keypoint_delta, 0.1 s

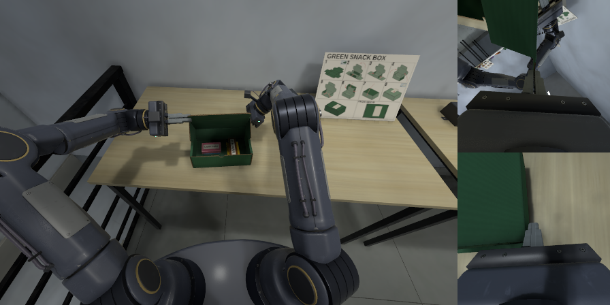R 51 568 589, -62 79 -3, -5 0 100, 0. L -137 401 458, 100 -1 5, -4 -60 80, 2. Base. Head -5 52. Camera 631, 0 79 61, 100 0 0

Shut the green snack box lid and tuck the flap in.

R500501500501499500501499500 L500505494501502494500501506 B500500500
